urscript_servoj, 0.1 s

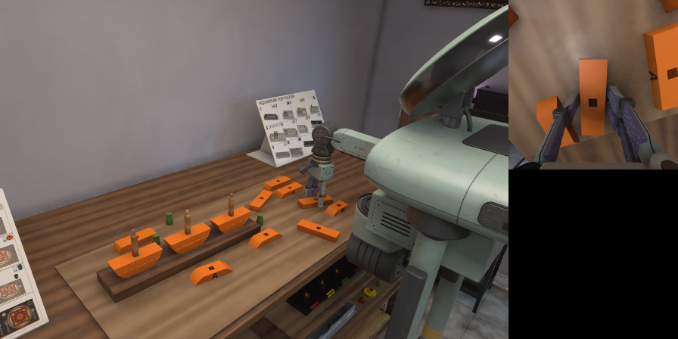R joints 92 98 -82 103 -80 96 -57, 608 -315 29, 0 0 -100, 94 -35 0, 47. Torso joints 590. Base. Camera -35 686 654, 63 -66 -41, -71 -71 6
servoj([1.5986, 1.7151, -1.4373, 1.7932, -1.4014, 1.6689, -0.9988])
rq_move(156)
set_torso([0.590])
set_base([0.000, 0.000, 0.0000])

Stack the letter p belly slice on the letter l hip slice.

rq_move(195)
